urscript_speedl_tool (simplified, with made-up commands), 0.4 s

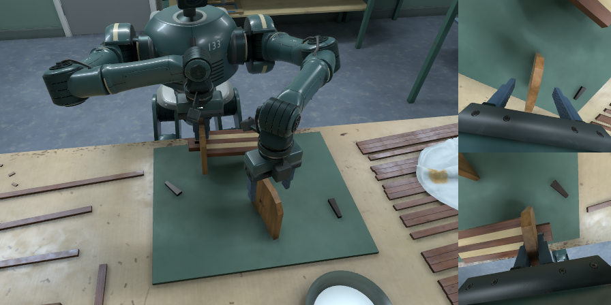R -72 612 662, -1 100 -1, -99 -1 -15, 14. L 90 605 474, 0 100 0, 92 0 39, 76. Base. Camera 735, 0 72 70, 100 0 0

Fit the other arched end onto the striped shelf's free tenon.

right: speedl(in_tool([0.000, 0.000, 0.000, 0.00, 0.00, 0.00]), a=5)
right: rq_move(255)
left: speedl(in_tool([0.001, -0.010, 0.048, -0.03, -0.02, -0.02]), a=5)
left: rq_move(175)
set_base([0.000, 0.000, 0.000])
